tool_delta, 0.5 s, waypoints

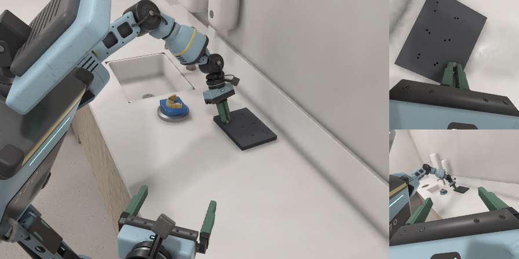R -6 517 475, 26 7 96, 97 -1 -26, 110. L 157 883 1237, 31 88 -35, -75 1 -66, 8. Base. Camera 917, 3 61 79, 100 -5 0

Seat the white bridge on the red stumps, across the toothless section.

L505500489500500500492 B500500500
